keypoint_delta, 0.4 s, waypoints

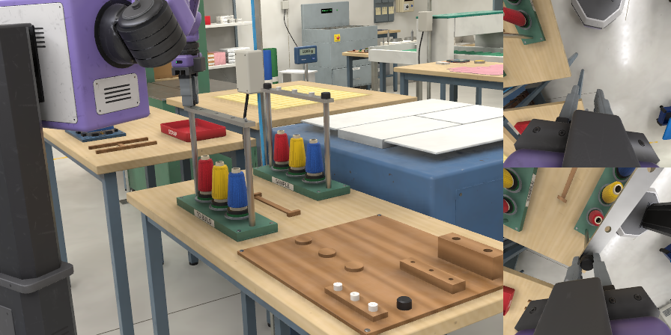R -179 254 1748, 0 100 0, -34 0 -94, 25. L -474 173 1759, 0 100 0, -99 0 -14, 32. Base. Camera 534, -1 25 97, 100 6 0

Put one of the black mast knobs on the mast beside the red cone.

R501503500504500513494500485 L501500501500500500500501499 B500500500
